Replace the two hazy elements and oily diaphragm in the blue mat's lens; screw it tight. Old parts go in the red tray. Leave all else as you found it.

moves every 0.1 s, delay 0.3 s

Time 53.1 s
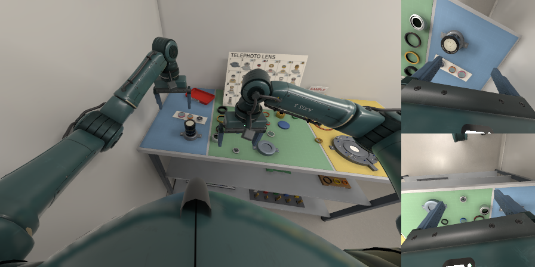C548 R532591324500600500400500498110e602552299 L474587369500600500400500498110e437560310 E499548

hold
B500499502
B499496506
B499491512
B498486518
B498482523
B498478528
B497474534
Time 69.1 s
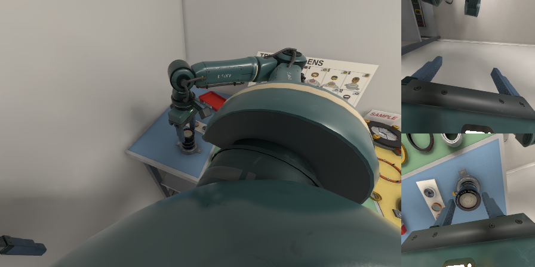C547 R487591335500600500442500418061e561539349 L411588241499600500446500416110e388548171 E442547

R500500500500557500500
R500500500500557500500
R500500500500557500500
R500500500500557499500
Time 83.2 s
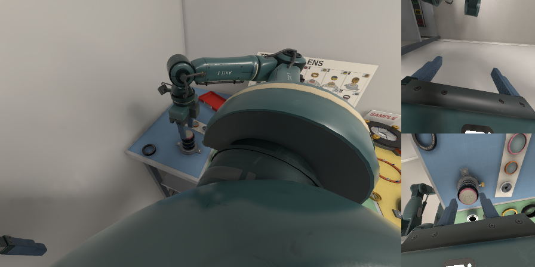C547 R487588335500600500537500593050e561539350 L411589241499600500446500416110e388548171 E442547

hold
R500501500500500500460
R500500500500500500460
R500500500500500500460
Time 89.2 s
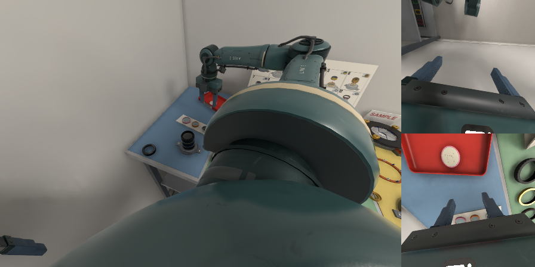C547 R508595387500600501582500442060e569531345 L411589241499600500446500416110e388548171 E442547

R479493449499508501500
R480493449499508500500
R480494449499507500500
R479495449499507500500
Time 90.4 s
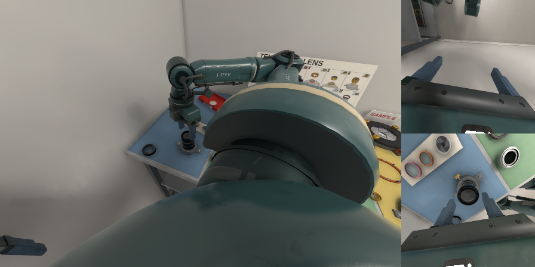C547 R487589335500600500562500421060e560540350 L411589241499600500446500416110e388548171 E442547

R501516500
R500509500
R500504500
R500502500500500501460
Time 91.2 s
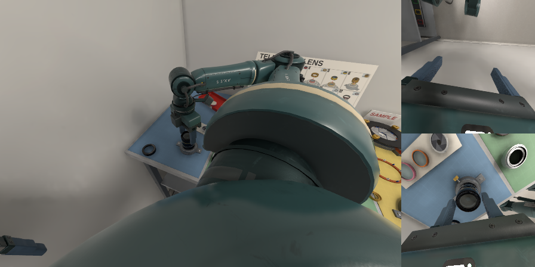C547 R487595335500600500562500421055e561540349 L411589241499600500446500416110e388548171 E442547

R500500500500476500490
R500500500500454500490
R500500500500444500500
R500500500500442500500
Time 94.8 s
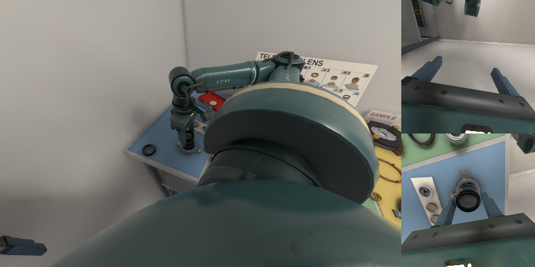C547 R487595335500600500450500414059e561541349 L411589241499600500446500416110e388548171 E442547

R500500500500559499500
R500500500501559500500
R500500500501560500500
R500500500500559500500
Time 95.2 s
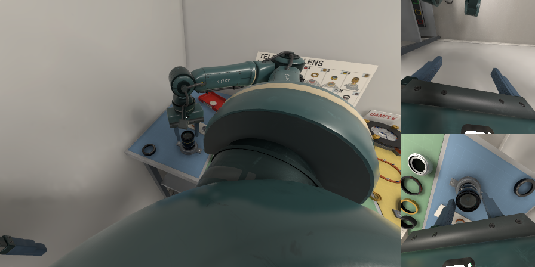C547 R487595335500600499401500483059e561541349 L411589241499600500446500416110e388548171 E442547

R500500500500559500500
R500500500500560500500
R500500500500560500500
R500500500500559500500
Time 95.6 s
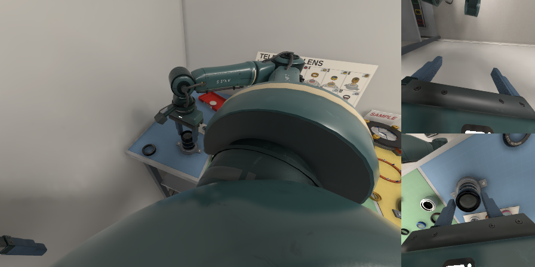C547 R487595335500600500424500565059e561541349 L411589241499600500446500416110e388548171 E442547

R500500500500559499500
R500500500500559499500
R500500500501559499500
R500500500501555500460
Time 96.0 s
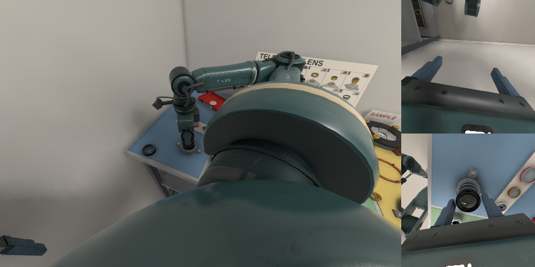C547 R487595335499600499501501600059e562541349 L411589241499600500446500416110e388548171 E442547

R500500500500533500460
R500500500500506500460
R500500500500476500490
R500500500500453500490
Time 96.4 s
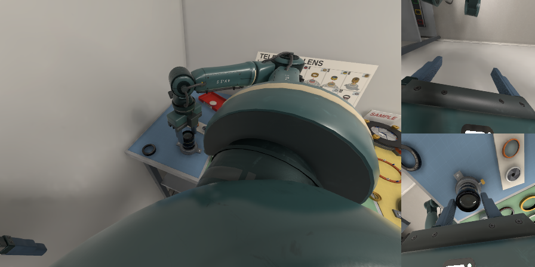C547 R487595335500600500573500568052e561541349 L411589241499600500446500416110e388548171 E442547

R500500500500443500490
R500500500499441500500
R500500500499441500500
R500500500499441501500
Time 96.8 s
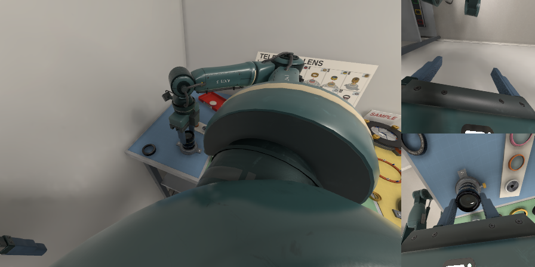C547 R487595335500600500538500593051e561541349 L411589241499600500446500416110e388548171 E442547

R500500500499441501500
R500500500499441500500
R500500500499441500500
R500500500499441500500
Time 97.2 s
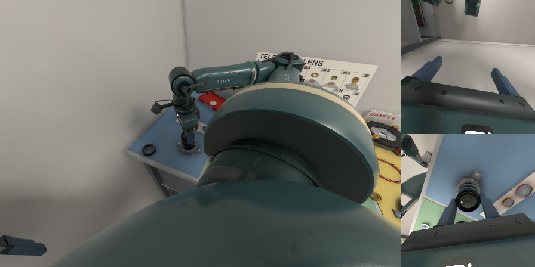C547 R487595335500600500454500589051e561541349 L411589241499600500446500416110e388548171 E442547

R500500500499441500500
R500500500500441500500
R500500500500441500500
R500500500500441500500
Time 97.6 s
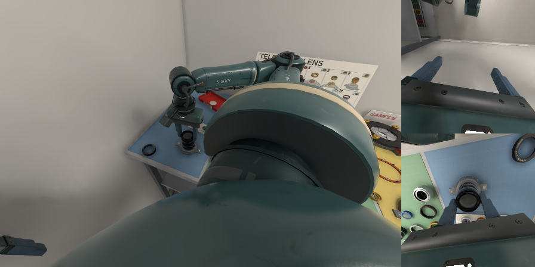C547 R487595335500600500402500522051e561541349 L411589241499600500446500416110e388548171 E442547

R500500500500442500500
R500500500500441500500
R500500500499441500500
R500500500500445500500
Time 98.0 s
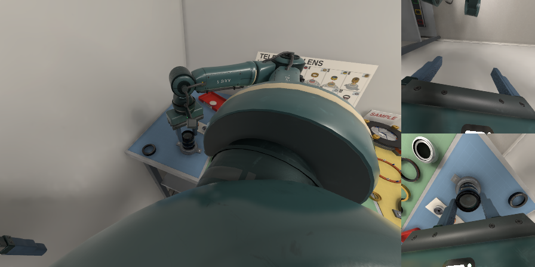C547 R487595335500600500420500440051e561541349 L411589241499600500446500416110e388548171 E442547

R500500500500466500500
R500500500499487500500
hold
hold
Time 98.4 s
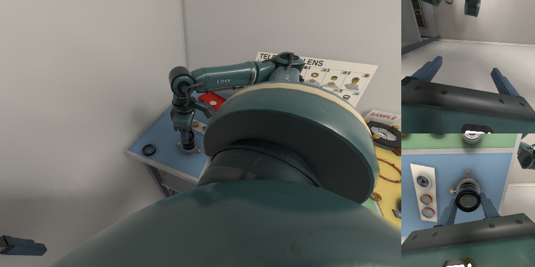C547 R487595335500600500488500401051e561541349 L411589241499600500446500416110e388548171 E442547

R500500500500524500510
R500500500500549500508
R500500500500559500500
R500500500500559500500
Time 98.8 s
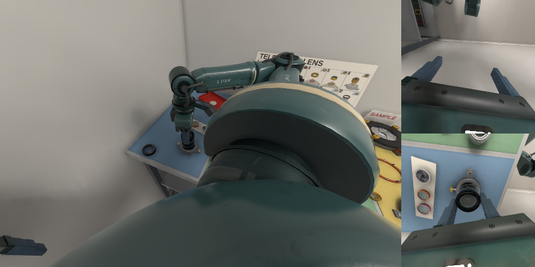C547 R487595335500600500489500401051e561541349 L411589241499600500446500416110e388548171 E442547

R500500500500559500500
R500500500500559500500
R500500500500560500500
R500500500500560499500
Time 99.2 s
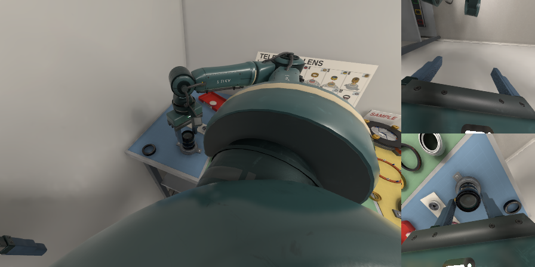C547 R487595335500600500418500443059e561541349 L411589241499600500446500416110e388548171 E442547

R500500500500559499500
R500500500500559500500
R500500500501559500500
R500500500501559500500
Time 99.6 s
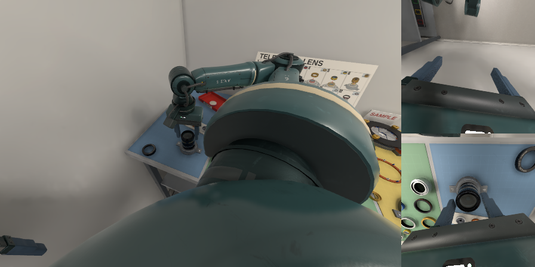C547 R487595335500600499404500527059e561541349 L411589241499600500446500416110e388548171 E442547

R499500500500559500500
R500500500500559500500
R500500500500559500500
R500500500500559500500
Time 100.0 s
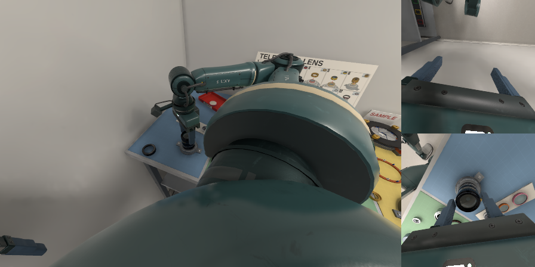C547 R487595335500600500459500591059e561542349 L411589241499600500446500416110e388548171 E442547

R500500500500559499500
R500500500500555499460
R500500500501533500460
R500500500501506500460
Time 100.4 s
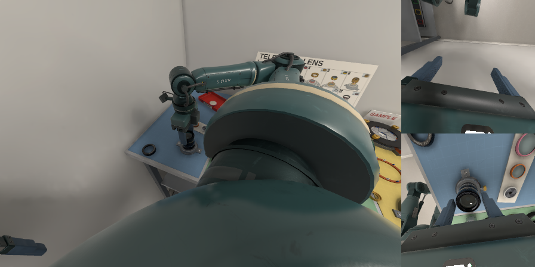C547 R487595335500600499543501590059e561541349 L411589241499600500446500416110e388548171 E442547

R500500500500475500490
R500500500500453500490
R500500500500443500490e500498501
R500500500500441500500
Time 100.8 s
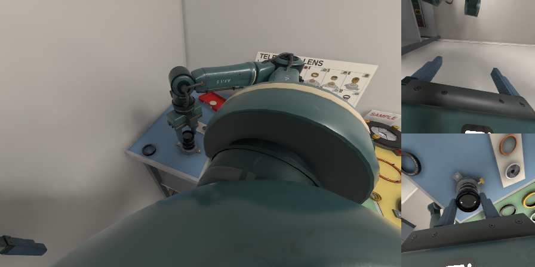C547 R487595335500600500570500571051e561542349 L411589241499600500446500416110e388548171 E442547

R500500500500441500500
R500500500500441500500
R500500500499442500500
R500500500499442500500
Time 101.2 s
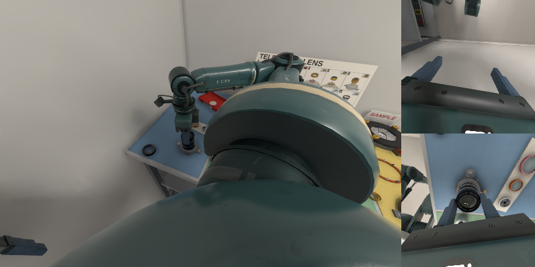C547 R487595335500600500495500600051e561541349 L411589241499600500446500416110e388548171 E442547

R500500501499441500500
R500500501499441500500
R500500501500441500500
R500500501500441500500
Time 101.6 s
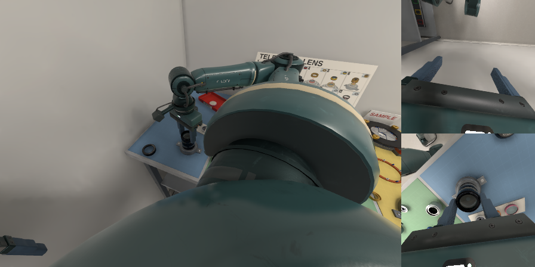C547 R487595335500600500421500561051e561541349 L411589241499600500446500416110e388548171 E442547

R500500501500441500500
R500500501500442500500
R499500501499442500500
R499500501499441500500
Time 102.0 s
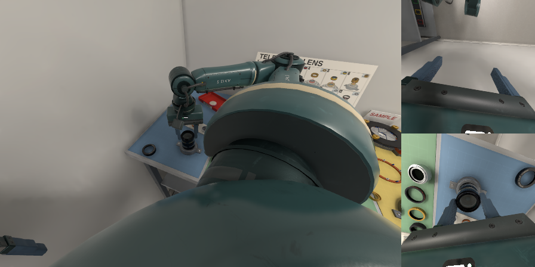C547 R487595335500600500402500479051e561541349 L411589241499600500446500416110e388548171 E442547

R499500501500441501500
R499499501500445501500
R499498500500465501500
R499496500500487500500
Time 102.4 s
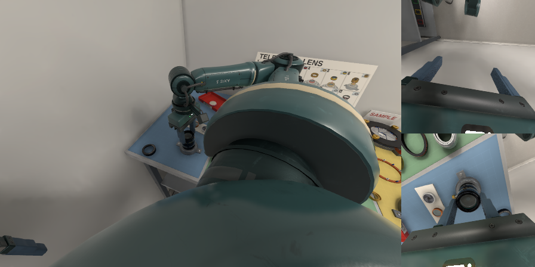C547 R487595335500600500453500412051e561542350 L411589241499600500446500416110e388548171 E442547

R499497500500498500500
hold
hold
hold
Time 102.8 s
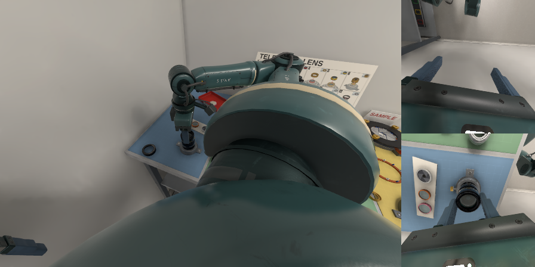C547 R487594335500600500493500400051e561541349 L411589241499600500446500416110e388548171 E442547

R500497500
R500493500
R500488500
R499484502500501500500
R492482509500509500500e491504505
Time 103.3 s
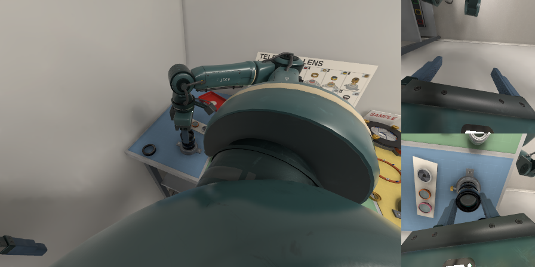C547 R487593335500600500493500400051e561541349 L411589241499600500446500416110e388548171 E442547

R484484518500518500500e482513507
R476497528500522500500
R471514535500522499500
R469524537501522500500
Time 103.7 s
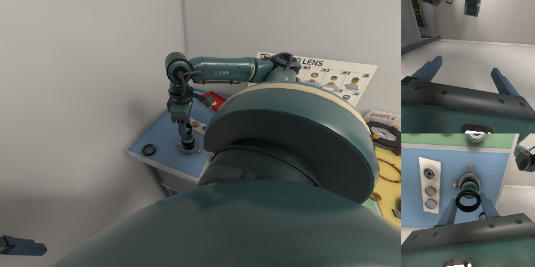C547 R485586337500600500484500401051e559542350 L411589241499600500446500416110e388548171 E442547

R470527536501522500500
R471530535501522500500
R472531533501522501500
R478528526501522501500
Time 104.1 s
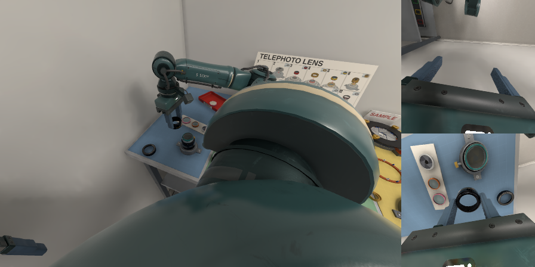C547 R473592352500600499452499412051e548552353 L411589241499600500446500416110e388548171 E442547

R485523519502521500500
R492518510502513500500
R498513503
R500508500
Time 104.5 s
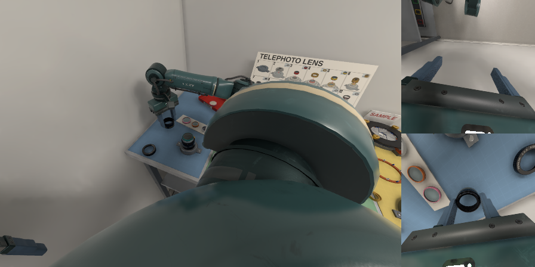C547 R463604364500600499427499432051e537561353 L411589241499600500446500416110e388548171 E442547

R500505500
R500503500
hold
hold
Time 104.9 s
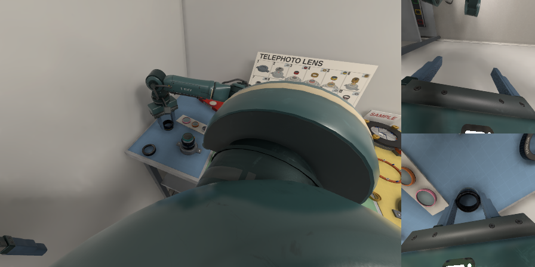C547 R461609366500600500422500438051e535563353 L411589241499600500446500416110e388548171 E442547

R500500500
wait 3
R500501500500500500510
R500501500500500500509
R500501500
hold
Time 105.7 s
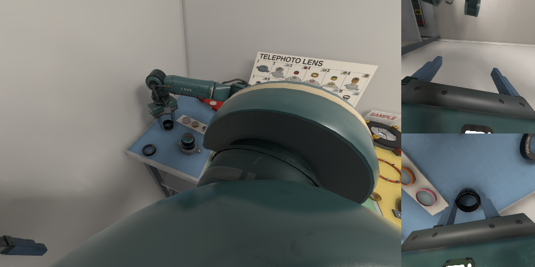C547 R461609366500600500422500438051e535563353 L411589241499600500446500416110e388548171 E442547

R500499499
R500496500
R500492500
R500487500
R503482497500504500500
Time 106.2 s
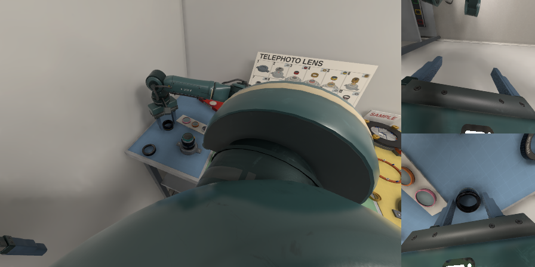C547 R461609366500600500422500438060e535563353 L411589241499600500446500416110e388548171 E442547

R510479489500513500500
R518477479499520500492
R525477471500523500500
R528477467500524500500
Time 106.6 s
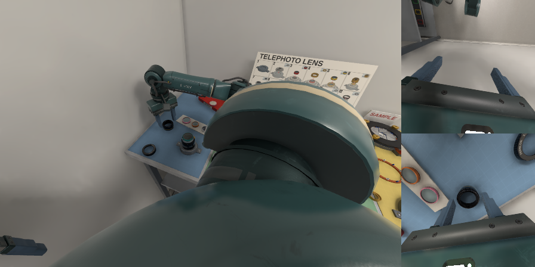C547 R462604365500600500420500440060e535562354 L411589241499600500446500416110e388548171 E442547

R529479465499524500500
R530481464499523500500
R532486463499523500500
R530493466499524500500
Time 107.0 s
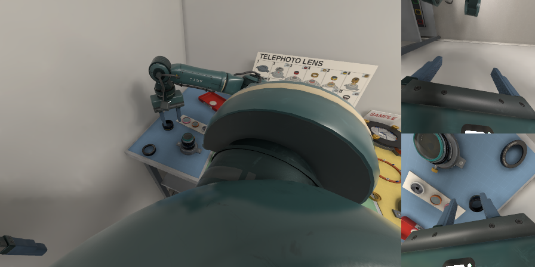C547 R471594354500600500405500468052e545556353 L411589241499600500446500416110e388548171 E442547

R522504475499524500500
R513510485499520499500
R505508493499511499500
hold
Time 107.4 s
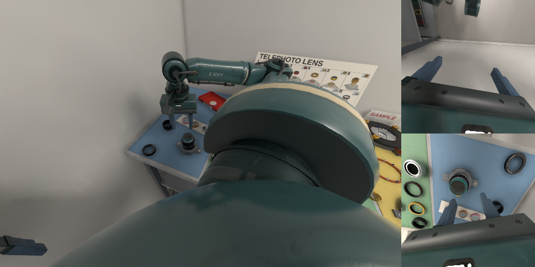C547 R484588339499600500400499502052e558544351 L411589241499600500446500416110e388548171 E442547

hold
R500508500
R500516500
R500515500
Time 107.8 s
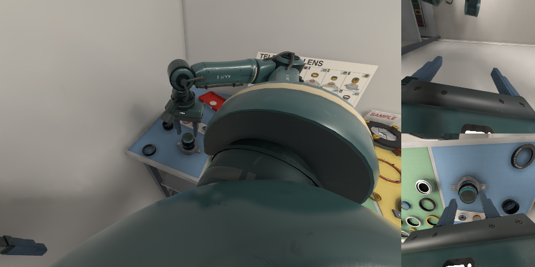C547 R487591335500600500402500521052e561541349 L411589241499600500446500416110e388548171 E442547

R500509500
hold
R500501500500500500460
R500500500500500500460
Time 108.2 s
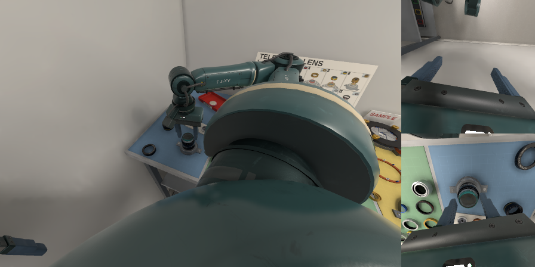C547 R487595335500600499402500521052e561542349 L411589241499600500446500416110e388548171 E442547

R500500500500500500460
R500500500500500500490
R500500500500500500490
R500499500500500500490
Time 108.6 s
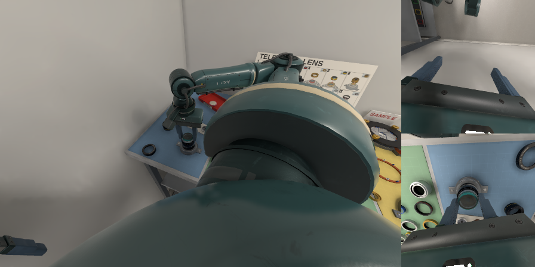C547 R487596335500600499402500521044e561542349 L411589241499600500446500416110e388548171 E442547

R500497500
R500494500
R499491502501502500500
R493490512501512500500
R486492524500523500500
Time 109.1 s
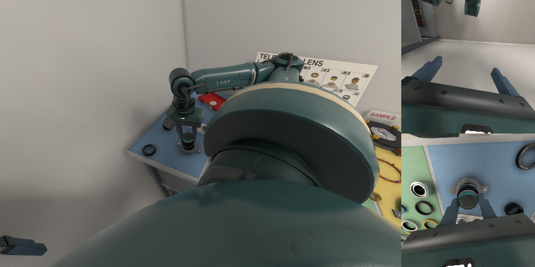C547 R487596335500600499402500521044e561542349 L411589241499600500446500416110e388548171 E442547

R481500533500528500500
R480510536501529500500
R483524531501529500500
R486533524501529500500
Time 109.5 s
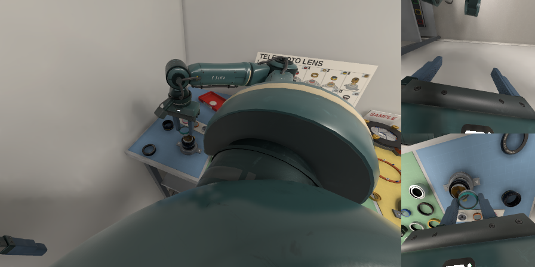C547 R483592342500600499409500542044e559544350 L411589241499600500446500416110e388548171 E442547

R492533514501529501500
R497528506501527501500
R499520502501517500500
R500513500500506500500
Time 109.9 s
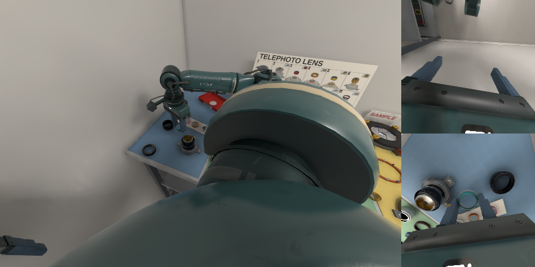C547 R477603354500600499436501576044e552553352 L411589241499600500446500416110e388548171 E442547

R500508500
R500505500
hold
hold
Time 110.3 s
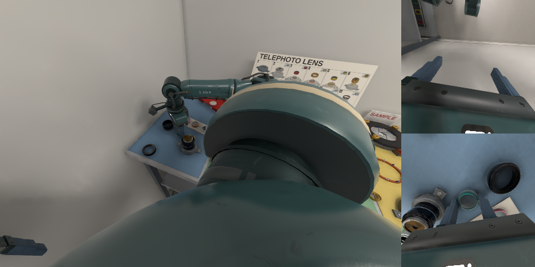C547 R476611355500600500453500588044e552556351 L411589241499600500446500416110e388548171 E442547

R500500500
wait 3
R500500500500500500510
R500501500500500500509
hold
hold
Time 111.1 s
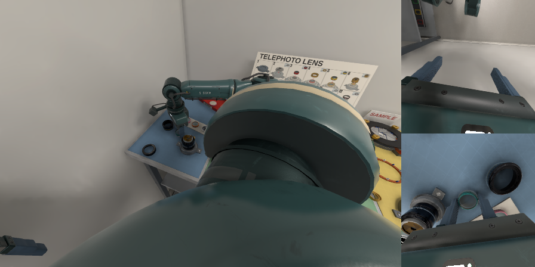C547 R476611355500600500453500588044e552557351 L411589241499600500446500416110e388548171 E442547

hold
R500497499
R500494499
R500490500
R500485500
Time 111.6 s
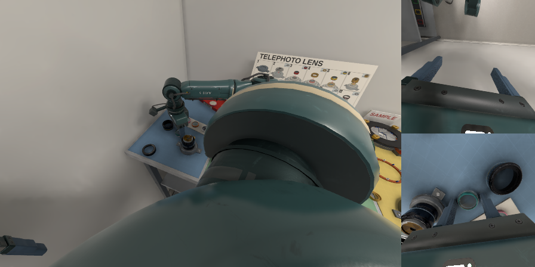C547 R476611355500600500453500588053e552557351 L411589241499600500446500416110e388548171 E442547

R501477499500510500500
R502470496500522500491
R507467488500528500500
R513468478500529500500
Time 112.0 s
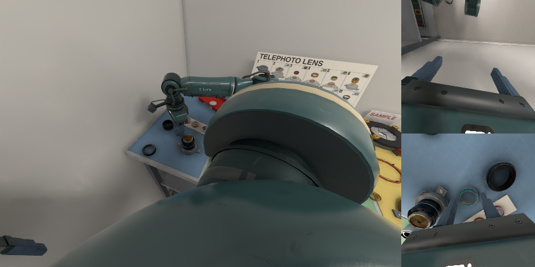C547 R476606354500600500454500589053e552555351 L411589241499600500446500416110e388548171 E442547

R518478469500529500500
R521490463500529499500
R518501467499530499500
R514508475499529500500
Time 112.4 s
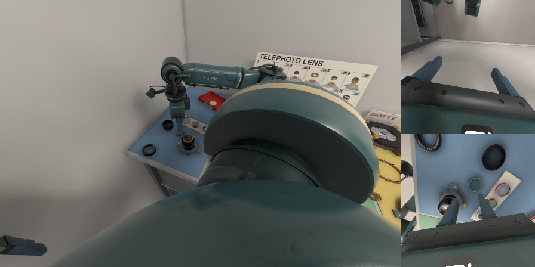C547 R480592348499600500493500600044e554550351 L411589241499600500446500416110e388548171 E442547

R508508486499520500500
R503504495
hold
R499500500500500500500
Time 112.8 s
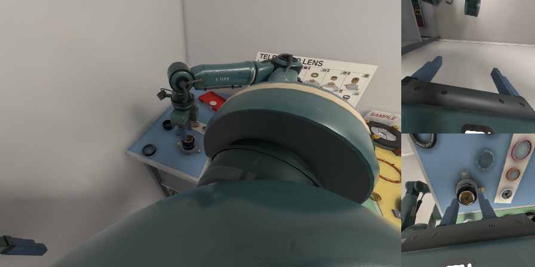C547 R487593335500600500534500594044e561542350 L411589241499600500446500416110e388548171 E442547

R500500500
hold
R500505500
R500511500
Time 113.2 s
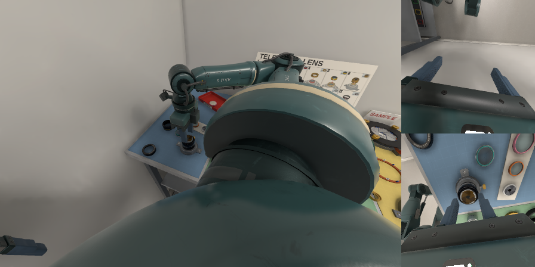C547 R487594335500600500537500593044e561542349 L411589241499600500446500416110e388548171 E442547

R500511500
R500507500
R499504500
R500502500500500500460
